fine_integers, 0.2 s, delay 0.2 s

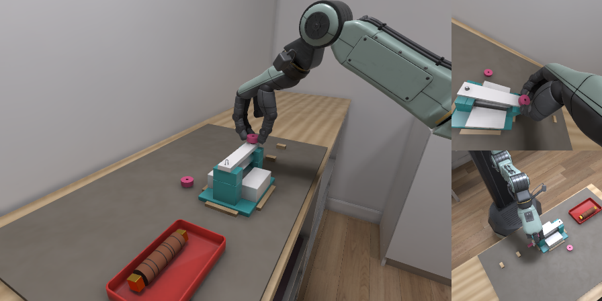R 715 -116 126, 0 1 -100, 94 -35 0, 20, tips 16 36 148, 31 75 149, 8 74 149, -13 52 68. Camera 522 415 334, 41 -82 -41, -89 -46 2
71476,-11613,12575,-25757,-17920,-76,2001,1562,3576,14805,3140,7537,14944,765,7438,14892,-1336,5184,6757

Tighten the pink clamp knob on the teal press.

71639,-11437,12565,-27696,-14847,-49,510,2662,5276,14405,2970,6833,14738,753,6878,14700,-1335,5223,6754
